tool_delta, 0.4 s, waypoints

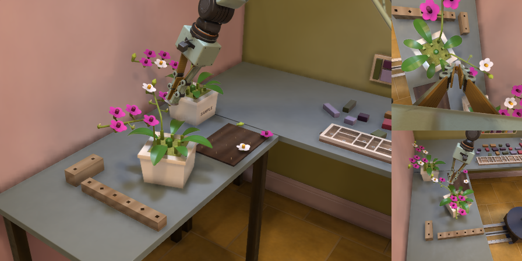R -69 665 1440, -40 91 9, -56 -32 77, 11. Camera 921, 0 49 87, 100 -1 0

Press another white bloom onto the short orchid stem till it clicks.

R500500514500499494489
